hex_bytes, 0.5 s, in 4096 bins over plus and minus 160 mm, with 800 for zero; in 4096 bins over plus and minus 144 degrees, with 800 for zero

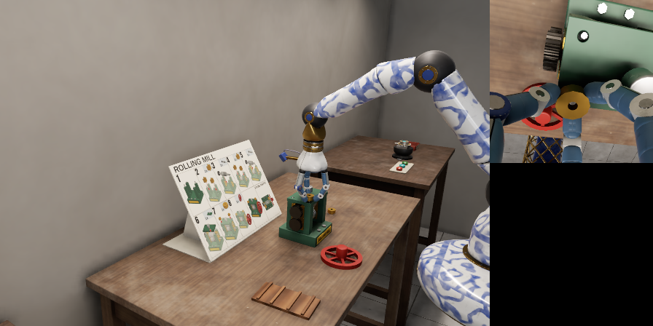R 204 442 1141, 0 100 4, 80 -3 59, 23, tips 0 -20 146, 18 11 146, -14 9 146. Base. Camera 1402, 0 28 96, 100 -1 0

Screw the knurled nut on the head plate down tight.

7F77E78048047FEB26F1F800800800800800800800800800800800800
